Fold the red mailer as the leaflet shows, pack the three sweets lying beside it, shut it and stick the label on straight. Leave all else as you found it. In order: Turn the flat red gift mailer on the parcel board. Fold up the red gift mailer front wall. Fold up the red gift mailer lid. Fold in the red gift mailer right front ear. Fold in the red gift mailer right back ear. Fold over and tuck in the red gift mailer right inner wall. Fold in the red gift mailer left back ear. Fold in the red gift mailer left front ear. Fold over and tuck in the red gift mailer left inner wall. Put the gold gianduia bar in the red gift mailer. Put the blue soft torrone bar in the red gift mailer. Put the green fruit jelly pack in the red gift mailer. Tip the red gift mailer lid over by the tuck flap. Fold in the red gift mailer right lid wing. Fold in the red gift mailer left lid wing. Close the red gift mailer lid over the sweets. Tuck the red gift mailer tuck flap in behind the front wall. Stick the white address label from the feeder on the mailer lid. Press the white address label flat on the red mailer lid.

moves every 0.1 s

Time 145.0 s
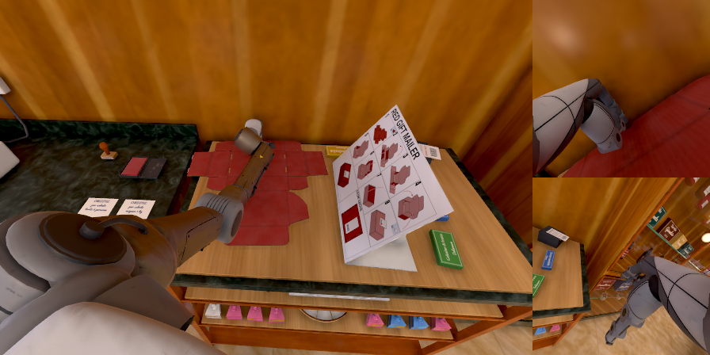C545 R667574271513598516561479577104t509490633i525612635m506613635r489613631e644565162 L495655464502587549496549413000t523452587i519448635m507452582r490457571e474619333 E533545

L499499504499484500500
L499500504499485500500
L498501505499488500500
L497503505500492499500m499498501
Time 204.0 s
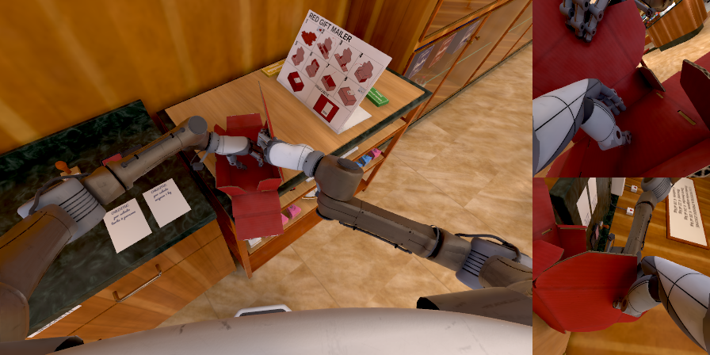C556 R508626364477533592404477484000t517541634i520553634m506560636r489568631e615622275 L491667373537593505408537488042t514477633i525419635m506418636r488418631e407605299 E494556

Lt499505501
R500503500498500506500t509544476i501486493r499486493 Lt499506501
R502501500498500512500
R504500500497501516500 Lt499507501
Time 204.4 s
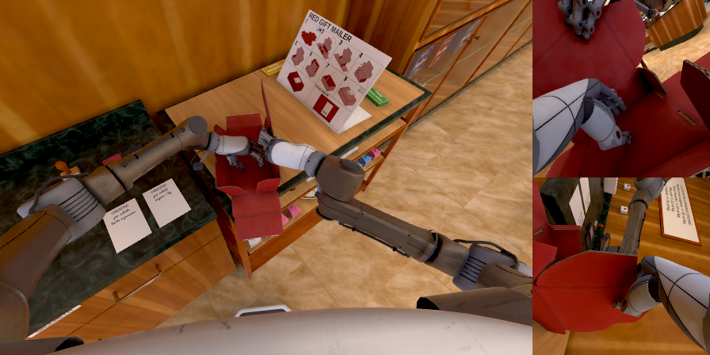C556 R508625364475532591406471484000t517541635i519553634m506560636r488568630e614624272 L491667373537593505408537488042t514477633i525419635m506418636r488418631e407605299 E494556

R506500501497501517500t508544475i502484492 Lt499507501
R507501501497501516500t506544474i501478487m499485492r501497500 Lt499508501
R507501501498501514500t506544474i500478488
R506502501498501512500t506544474i498480489m500485492r500495499 Lt498508501
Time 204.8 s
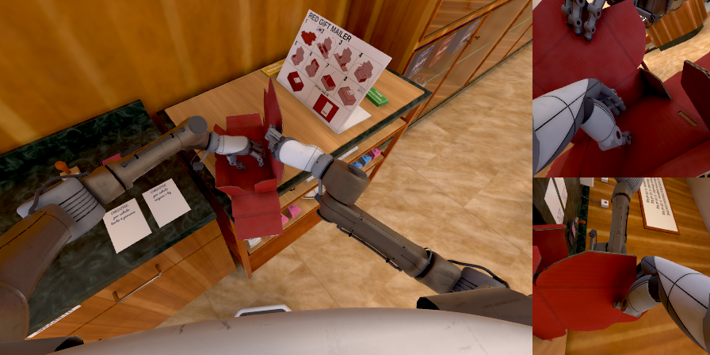C556 R512625364469530590414452486000t517541634i523552634m504560636r489569631e608630262 L491667373537593505408537488043t514478633i525419635m506418636r488418631e407605299 E494556

R506502501498501510500t506545474m501484492r500493498 Lt498509502
R505503500499500507500t507544474
R503504500499500502500t507544474
R501505500500501498500t507544474 Lt498510501
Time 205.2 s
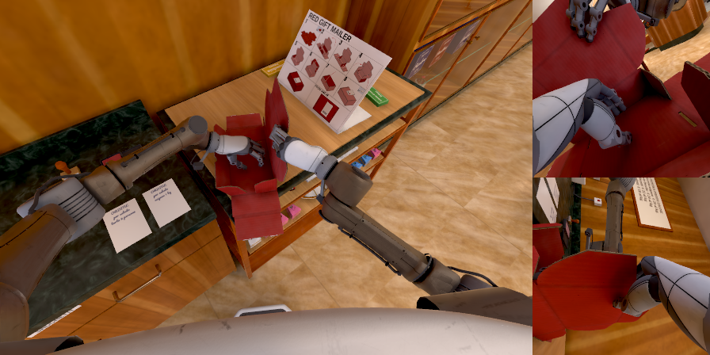C556 R514625365468529590416448487000t517542634i523553634m505560636r489568631e607632259 L491667373537593505408537488043t514478635i525419635m506418636r488418631e407605299 E494556

R501506500500501496500t507544474i496479488
R500507500500500495500t507543475
R499508500499500495500t507543475 Lt498511500
R499508500499500496500t507543475r500494498
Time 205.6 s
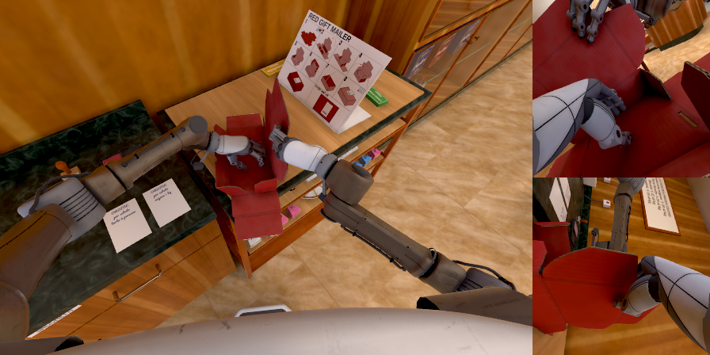C556 R514625365470529591412455486000t517542634i524553634m505560636r489566631e610630262 L491667373537593505408537488043t514478634i525419635m506418636r488418631e407605299 E494556

Rt506543475i495480489m500485492 Lt498511500
Rt506543474
Rt506543474 Lt498511500
Rt506543475
Rt506543475 L499505498
R498509499t506543475 L499502499t498511501
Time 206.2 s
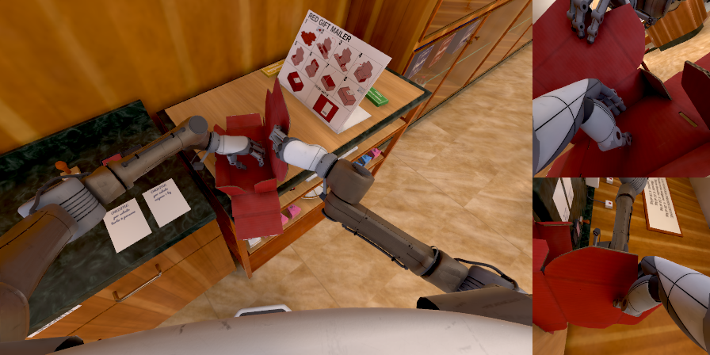C556 R514625365471529591411457485000t517543634i525553634m504560636r489566631e611629263 L491667373537593505408537488044t514479633i525419635m506418636r488418631e407605299 E494556

Rt506543475 L499495499500501499500t498511501
Rt506543475 L499486499
Rt506543475 L499474499t499504500
Rt506543475 L499463499t501493500
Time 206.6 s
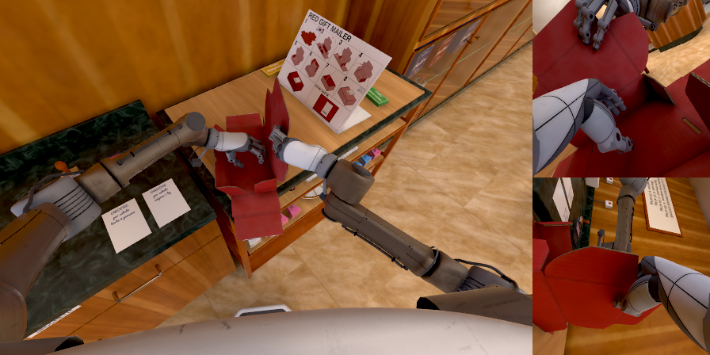C556 R514625365471529591411456485000t517543634i525553634m504560636r489566631e611629262 L491661373537593505408538489054t512489634i525419635m506418636r488418631e404603299 E494556

R499509499498501500500t506543475 L499460495t501491500
Rt506543475 L500464488500499500500t501492500
Rt506543475 L500473477500498500500e475489492
Rt506543475 L500485464500497499500e472495482
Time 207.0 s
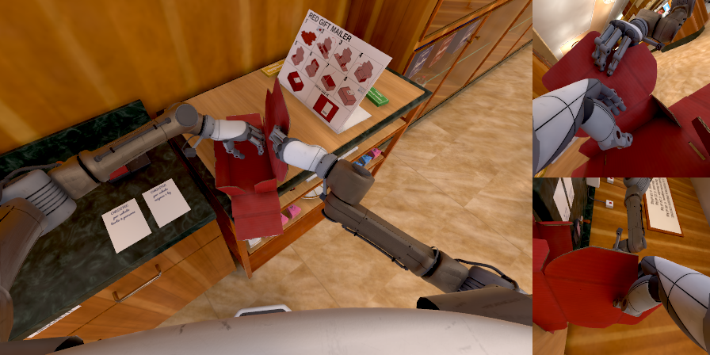C556 R514625365471529591411457486000t517543634i525553634m504560636r489566631e611629262 L491646368536593506408537488045t513480634i525419635m506418636r488418631e395597297 E494556

Rt506543475 L500494453499496499500
Rt506543475 L501499447499495499500
Rt506543475 L502501446500495499500
Rt506543475 L502500446500496499500
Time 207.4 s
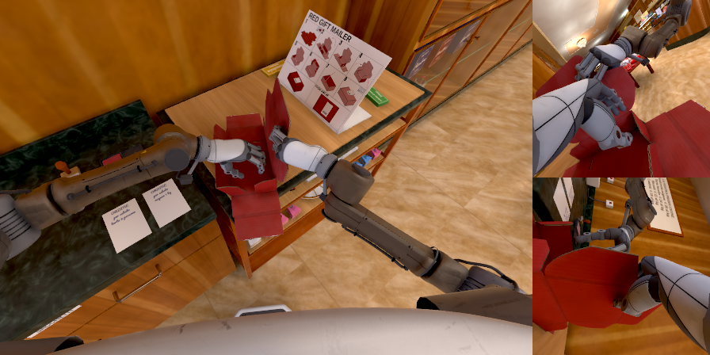C556 R514625365471529591411457486000t517543634i525553634m504560636r489566631e611629262 L492645347536593508409537481045t514480634i525419635m506418636r488418631e384600284 E494556

Rt506543475 L501499456500497499500
Rt506543475 L500500478
Rt506543475
Rt506543475 L501501501499500500500
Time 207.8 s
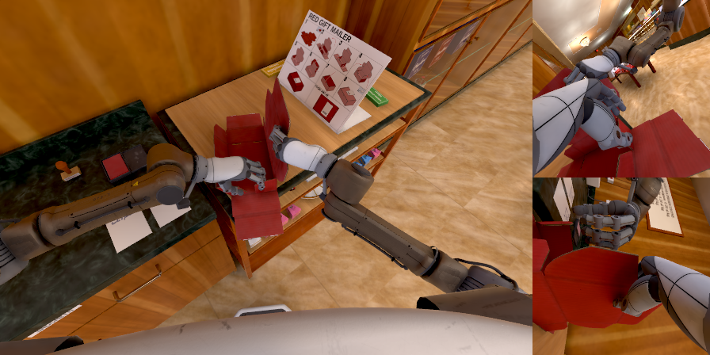C556 R514625365471530591411457486000t517543634i525553634m504560636r489566631e611629263 L492644335537592510410538478045t514480634i525419635m506418636r488418631e381605276 E494556

Rt506543475 L500500500
Rt506543475
Rt506543475 Le504508496
Rt506543475 L500500500e512523487
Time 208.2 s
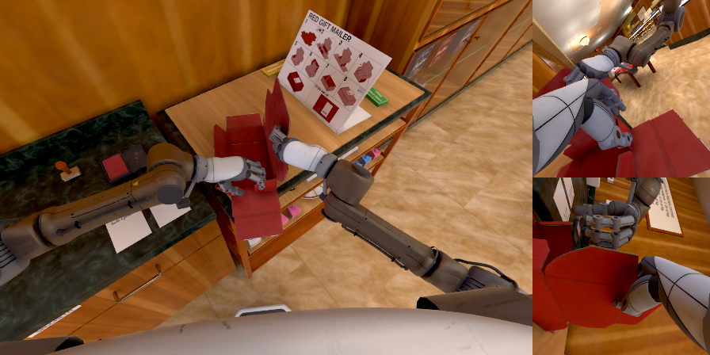C556 R514625365471530591411457486000t517543634i525553634m504560636r489566631e611629262 L492644335537593509410538478045t514480634i525419635m506418636r488418631e381606275 E494556

Rt506543475 Le521534480
Rt506543475 Le527537477
Rt506543475 Le531537477
Rt506543475 Le535535477
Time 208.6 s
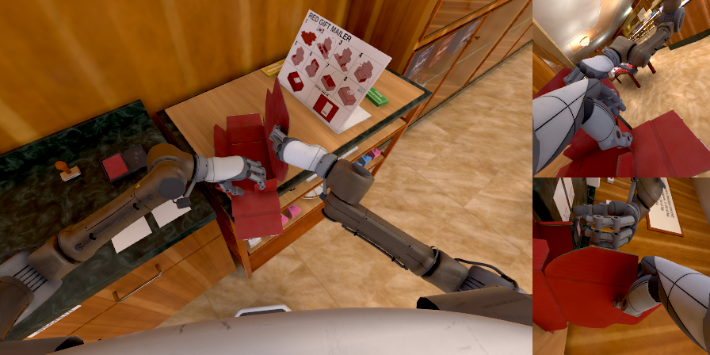C556 R514625365471530591411457486000t517543634i525553634m504560636r489566631e611629263 L493644335537592509410538478045t514480634i525419635m506418636r488418631e392621265 E494556

Rt506543475 Le539533479
Rt506543475 L499501500e529522486
Rt506543475 Le513509495
Rt506543475
